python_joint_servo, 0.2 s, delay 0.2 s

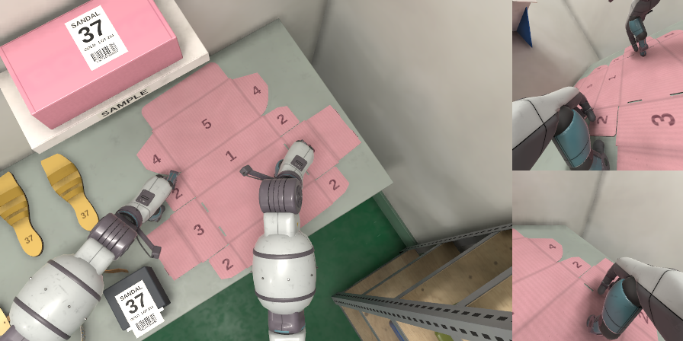R joints 20 12 25 90 -15 -73 44, 624 -610 23, 15 2 -99, 38 -92 4, 29, tips 21 24 152, 23 92 149, 8 56 79. L joints 66 5 -89 64 48 -31 20, 708 -274 3, 9 -12 -99, -60 78 -15, 27, tips 24 -26 133, 25 -91 135, 9 -55 93. Torso joints 569. Base. Camera 392 -375 1245, 21 -12 -97, -49 -87 0
right.servo_j([0.350, 0.208, 0.444, 1.579, -0.265, -1.275, 0.766])
right.gripper.move(0.029)
right.move_thumb(0.021, 0.024, 0.152)
right.move_index(0.023, 0.092, 0.149)
right.move_middle(0.008, 0.056, 0.079)
left.servo_j([1.148, 0.084, -1.562, 1.119, 0.840, -0.542, 0.345])
left.gripper.move(0.027)
left.move_thumb(0.024, -0.026, 0.133)
left.move_index(0.025, -0.091, 0.135)
left.move_middle(0.009, -0.055, 0.093)
torso.move(0.569)
base.move(0.000, 0.000, 0.000)

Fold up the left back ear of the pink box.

right.servo_j([0.352, 0.206, 0.444, 1.541, -0.267, -1.236, 0.779])
right.move_thumb(0.022, 0.023, 0.152)
right.move_index(0.022, 0.091, 0.149)
left.servo_j([1.148, 0.070, -1.564, 1.088, 0.849, -0.531, 0.328])
left.move_thumb(0.025, -0.025, 0.133)
left.move_index(0.024, -0.091, 0.134)
left.move_middle(0.008, -0.055, 0.093)
torso.move(0.566)
